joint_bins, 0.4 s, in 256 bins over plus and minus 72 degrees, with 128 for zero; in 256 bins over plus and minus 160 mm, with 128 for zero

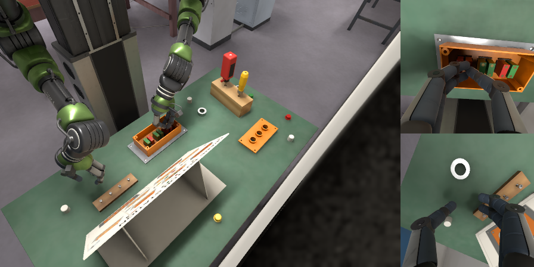R joints 5 -38 117 -31 -105 -51, 158 -281 913, 0 0 -100, 70 72 0, 40, tips 0 -29 145, 12 28 146, -12 28 146. L joints -54 -37 115 31 -47 130, 156 42 904, 0 -1 -100, 0 -100 1, 0, tips 0 7 145, 12 -4 146, -12 -4 146. Torso joints 816. Base. Camera 619 -310 1604, -38 47 -79, 73 68 6

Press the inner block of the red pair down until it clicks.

128 128 128 128 128 128 81 128 128 128 128 128 128 128 128 128 128 128 127 129 129 127 0 128 128 128 128 128 128 128 128 128 127 128 128 128
